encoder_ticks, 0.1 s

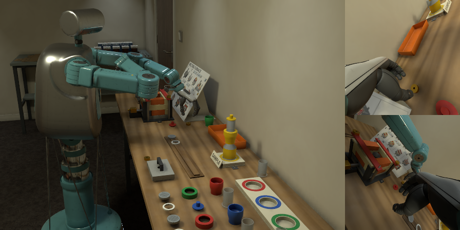R joints 88 25 -80 137 50 -101 87, 375 -30 182, 1 1 -100, 96 29 1, 35, tips 15 22 124, 21 72 125, 4 72 125. L joints 89 11 -96 66 63 -48 37, 623 -9 70, -1 0 -100, -87 50 1, 43, tips 15 -18 125, 21 -75 125, 4 -76 125. Torso joints 292. Base. Camera 135 -1804 699, 20 92 -32, 98 -22 -1
3047,2329,1140,3610,2613,896,3038,35,15,22,124,21,72,125,4,72,125,3058,2168,956,2801,2770,1503,2465,43,15,-18,125,21,-75,125,4,-76,125,292,0,0,2048

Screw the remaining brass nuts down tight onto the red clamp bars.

3048,2328,1141,3611,2615,895,3039,35,15,21,124,21,72,125,4,72,125,3037,2162,924,2785,2746,1547,2487,43,16,-18,125,21,-75,125,4,-75,125,291,0,0,2048
